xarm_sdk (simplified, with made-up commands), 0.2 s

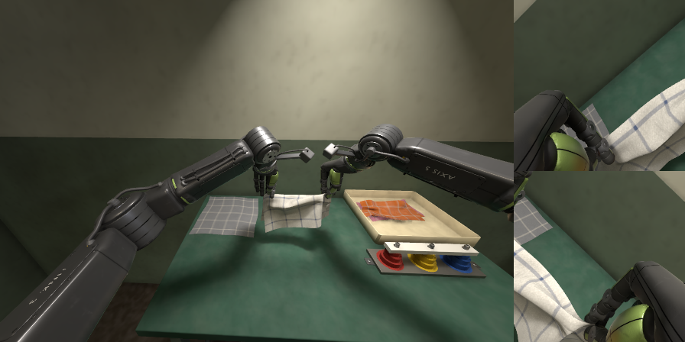R 583 -198 1006, -1 6 -100, 97 23 1, 0, tips 15 34 123, 21 48 125, 7 51 125, -13 47 122, -28 49 109. L 580 -23 998, 0 -2 -100, -99 11 0, 0, tips 10 -54 116, 20 -37 120, 4 -61 125, -13 -47 121, -28 -48 109. Base. Camera 115 3 1306, 90 4 -44, 4 -100 0
right.set_servo_cartesian([582.6, -197.7, 1006.5, 179.6, -3.7, 103.2])
right.set_gripper_position(0)
right.move_thumb(14.9, 34.5, 123.4)
right.move_index(21.1, 47.5, 124.7)
right.move_middle(7.3, 50.6, 125.0)
right.move_ring(-12.7, 46.6, 121.5)
right.move_little(-28.1, 48.7, 109.4)
left.set_servo_cartesian([580.2, -23.2, 997.5, 179.9, -1.1, -96.1])
left.set_gripper_position(0)
left.move_thumb(10.4, -53.6, 116.2)
left.move_index(19.7, -36.6, 119.8)
left.move_middle(3.7, -61.4, 125.1)
left.move_ring(-12.7, -47.0, 121.4)
left.move_little(-27.6, -48.5, 109.3)
base.move(0.0, 0.0, 0.0)

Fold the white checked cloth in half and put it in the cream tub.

right.set_servo_cartesian([582.3, -196.1, 1007.0, 179.6, -3.7, 103.2])
right.move_thumb(19.5, 70.9, 105.0)
right.move_index(17.8, 25.6, 112.6)
right.move_middle(5.3, 40.0, 119.5)
right.move_ring(-12.7, 47.2, 121.5)
right.move_little(-27.9, 49.5, 109.4)
left.set_servo_cartesian([579.8, -21.6, 997.7, 179.9, -1.1, -96.0])
left.move_thumb(18.4, -69.3, 106.8)
left.move_index(17.9, -27.0, 113.7)
left.move_middle(4.7, -52.3, 120.5)
left.move_ring(-12.7, -46.9, 121.4)
left.move_little(-27.5, -48.4, 109.3)
base.move(1.1, -12.2, 0.0)
